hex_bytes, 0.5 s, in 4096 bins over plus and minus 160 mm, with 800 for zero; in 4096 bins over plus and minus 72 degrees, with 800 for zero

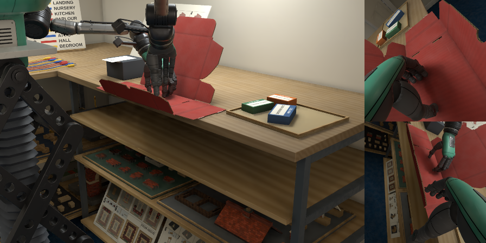R -73 279 1121, 0 100 0, -8 0 100, 94, tips 15 -8 124, 21 101 125, 4 101 125, -12 102 122, -27 99 105. L -88 368 1396, 1 100 -1, -74 1 67, 58, tips 15 -10 124, 21 -83 125, 4 -83 125, -12 -84 121, -28 -86 109. Base. Camera 1205, 0 32 95, 100 1 0

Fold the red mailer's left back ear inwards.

75A88875B7FD7FE7C71438008157FF8007DA8017FF7E48007FF7E48018037DA8147FB8556388008008004E17FC8398037FE7D07FE7F47C68088007D78007FF7DF800800800800
